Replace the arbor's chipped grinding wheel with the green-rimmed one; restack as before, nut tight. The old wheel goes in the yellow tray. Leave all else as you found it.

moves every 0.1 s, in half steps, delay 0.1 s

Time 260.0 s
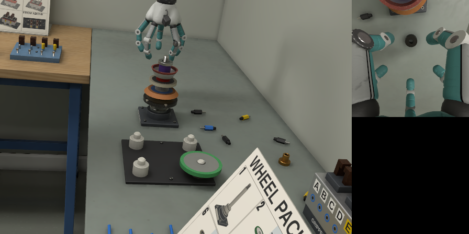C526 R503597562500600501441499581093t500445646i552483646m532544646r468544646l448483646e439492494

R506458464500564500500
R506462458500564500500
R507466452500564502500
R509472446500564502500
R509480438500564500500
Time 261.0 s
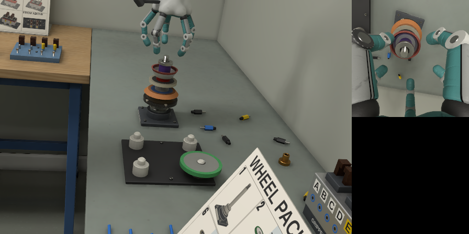C526 R507585535500600501551500586093t500445646i552483646m532544646r468544646l448483646e436475478

hold
hold
hold
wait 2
R500500496
hold
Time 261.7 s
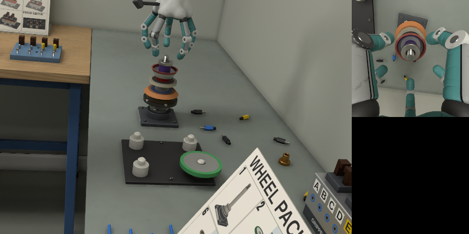C526 R508586533500600500554500584093t500445646i552483646m532544646r468544646l448483646e437475478

hold
hold
R498512498
R498528498
R500542498
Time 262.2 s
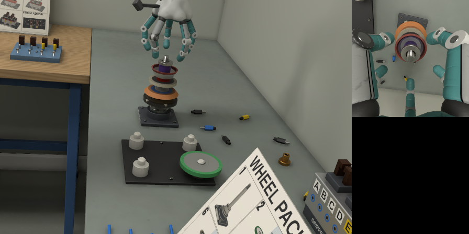C526 R508588533500600500554500584093t500445646i552483646m532544646r468544646l448483646e437476478

R500550498
R500554496
R498552496
R498546496
R498540498502500500500
